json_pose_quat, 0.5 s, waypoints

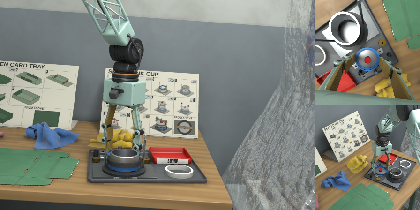R 773 -514 40, 0 0 -100, 52 85 0, 97. Camera -554 -596 451, 98 -2 -18, -1 -100 7
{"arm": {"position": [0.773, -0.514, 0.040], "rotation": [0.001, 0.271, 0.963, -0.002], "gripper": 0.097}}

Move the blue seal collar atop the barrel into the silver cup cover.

{"arm": {"position": [0.773, -0.514, 0.039], "rotation": [-0.001, 0.271, 0.963, -0.001], "gripper": 0.109}}
